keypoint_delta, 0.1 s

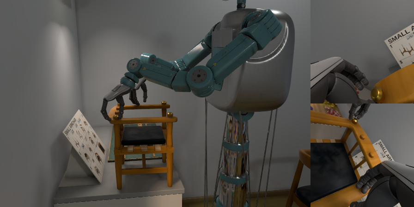R -78 281 1305, 18 98 11, -81 21 -55, 29, tips 15 25 125, 24 69 126, 6 69 125. L -175 283 1016, 0 100 0, 87 0 49, 32, tips 15 -21 125, 24 -68 125, 6 -68 125. Base. Camera 1387, 0 22 98, 100 1 0

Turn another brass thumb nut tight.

R499516499513495510500502501t500500500i503517502m500500500 L521502509496500497507500504t498493499i500500500m500500500 B500500500
